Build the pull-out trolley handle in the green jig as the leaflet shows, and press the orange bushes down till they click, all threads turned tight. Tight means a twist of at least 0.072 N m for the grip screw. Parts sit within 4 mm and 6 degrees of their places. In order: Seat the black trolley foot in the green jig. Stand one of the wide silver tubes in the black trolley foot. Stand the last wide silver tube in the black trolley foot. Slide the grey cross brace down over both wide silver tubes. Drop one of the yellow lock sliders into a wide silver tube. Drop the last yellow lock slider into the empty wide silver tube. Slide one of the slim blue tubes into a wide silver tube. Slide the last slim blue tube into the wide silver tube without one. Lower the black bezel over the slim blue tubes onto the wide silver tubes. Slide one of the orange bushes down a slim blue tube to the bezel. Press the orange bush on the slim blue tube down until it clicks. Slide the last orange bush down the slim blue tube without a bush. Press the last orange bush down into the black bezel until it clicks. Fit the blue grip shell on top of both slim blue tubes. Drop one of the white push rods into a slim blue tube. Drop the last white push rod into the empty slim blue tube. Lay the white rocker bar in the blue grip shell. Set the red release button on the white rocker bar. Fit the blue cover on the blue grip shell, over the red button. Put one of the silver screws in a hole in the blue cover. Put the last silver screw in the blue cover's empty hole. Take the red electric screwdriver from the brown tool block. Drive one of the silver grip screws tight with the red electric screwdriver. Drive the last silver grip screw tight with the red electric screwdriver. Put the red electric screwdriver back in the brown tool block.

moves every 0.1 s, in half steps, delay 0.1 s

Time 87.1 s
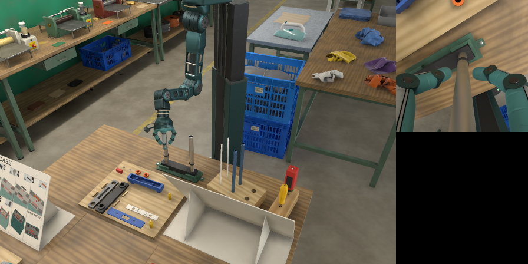C536 R452748576499600499494501600035t500474653i523513653m478513652e486707648

R500426500t500490499i509505499m491505500
R500406500i507504500m493504500
R500396500t500496500
R498398496
R489412479
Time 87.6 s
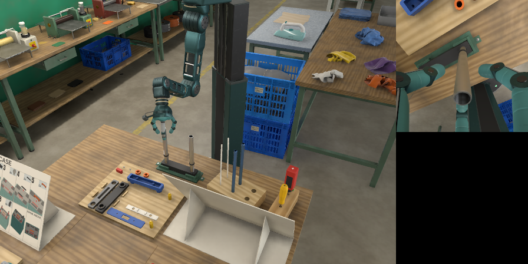C536 R452729576499600498494502600056t500463652i531518653m469518653e483705642

R481436456
R474488433
R470540421502502500500
R473580425
R476596436
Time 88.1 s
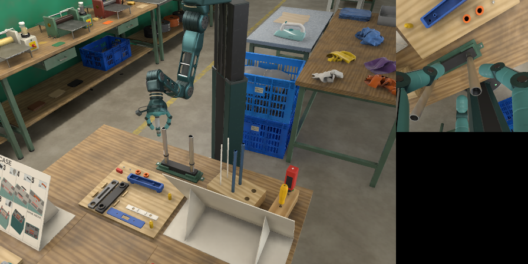C536 R447720564500600499494501600057t500463653i532518653m468518653e474700628

R484606452
R492608465
R498602480
R501590492
R502568498498502500500
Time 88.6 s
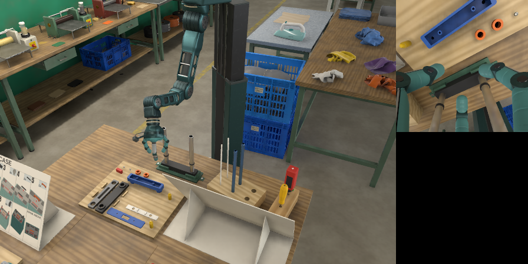C536 R443746552500600500495500600057t500463653i532518653m468518653e475700626

R500546502
R500528502
R500518502
R500508500
hold
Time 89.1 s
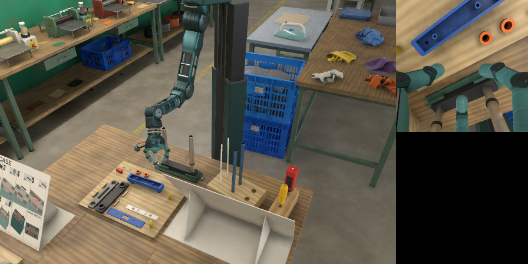C536 R444757552500600499496501600057t500463653i532518653m468518653e475700627

hold
hold
B507500500
B518500500
B532500500
B543500500
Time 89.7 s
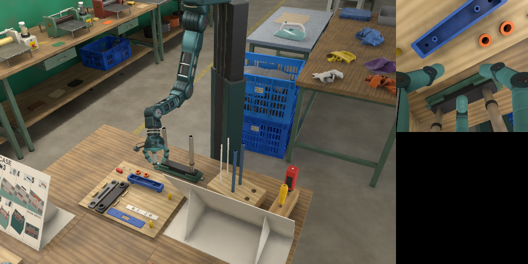C536 R442757551499600499496501600057t500463653i532518653m468518653e473700626

B554500499
B561500499
B565500499
B567500500
B566500500
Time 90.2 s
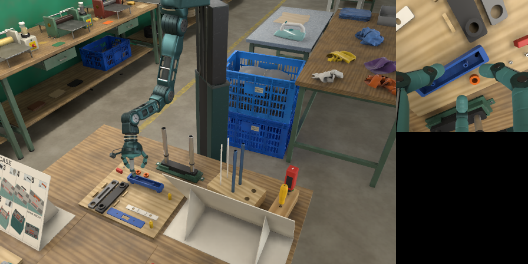C536 R415757540500600499496501600057t500463653i532518653m468518653e447700615

B562500500
B555500499
B546500499
B535500500
B522500500
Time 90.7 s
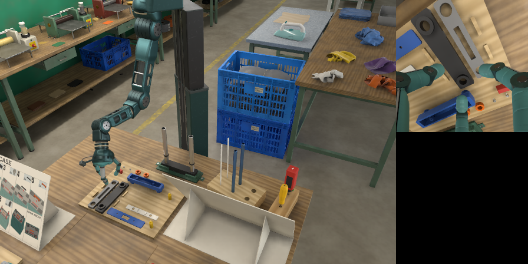C536 R386758528500600499496501600057t500463653i532518653m468518653e419700603

hold
hold
hold
hold
hold
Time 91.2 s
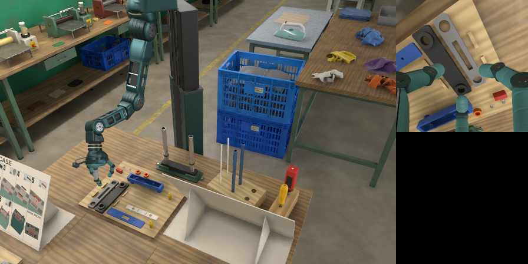C536 R382757526500600499496501600057t500463653i532518653m468518653e414700601

hold
hold
hold
R502500502
R502512502
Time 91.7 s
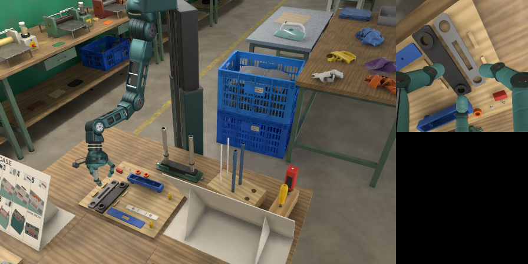C536 R382757526500600499496501600057t500463653i532518653m468518653e414700601

R502526502
R502532502
R502530502
R502524502500498500500
R502518502
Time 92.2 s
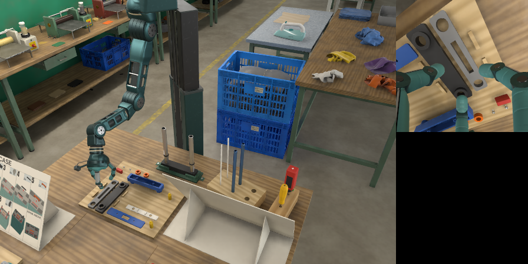C536 R383763526500600500496500600057t500463653i532518653m468518653e414700601

R502512502
R500508500
hold
R500500500
hold
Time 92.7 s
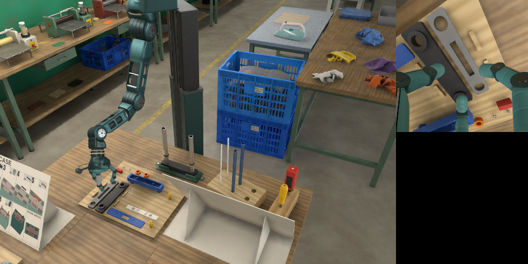C536 R383766526500600499495501600057t500463653i532518653m468518653e414700601

hold
R498516502t500498500i502501500m498501500
R499534504
R497546506
R497546506
R499538504
